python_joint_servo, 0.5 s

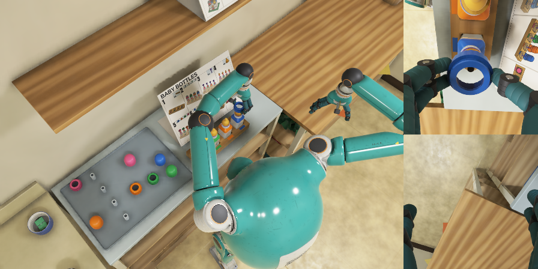R joints 84 146 -58 135 128 -96 -26, 150 -429 282, 0 0 -100, 75 66 0, 126, tips 0 -75 146, 12 74 147, -12 74 147. L joints 117 6 -83 55 -68 87 83, 424 -172 184, -3 -1 -100, 98 19 -3, 43, tips 0 31 145, 12 -29 146, -12 -30 146. Torso joints 486. Base. Camera -221 445 1453, 41 -27 -87, -52 -85 2
right.servo_j([1.474, 2.549, -1.009, 2.364, 2.237, -1.668, -0.460])
right.gripper.move(0.126)
right.move_thumb(0.000, -0.075, 0.146)
right.move_index(0.012, 0.074, 0.147)
right.move_middle(-0.012, 0.074, 0.147)
left.servo_j([2.037, 0.109, -1.446, 0.966, -1.192, 1.520, 1.450])
left.gripper.move(0.043)
left.move_thumb(0.000, 0.031, 0.145)
left.move_index(0.012, -0.029, 0.146)
left.move_middle(-0.012, -0.030, 0.146)
torso.move(0.486)
base.move(0.000, 0.000, 0.000)

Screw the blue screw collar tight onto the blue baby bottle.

left.servo_j([1.979, 0.094, -1.482, 0.993, -1.227, 1.457, 1.464])
left.gripper.move(0.028)
left.move_thumb(0.000, 0.003, 0.136)
left.move_index(0.012, -0.008, 0.140)
left.move_middle(-0.012, -0.007, 0.140)
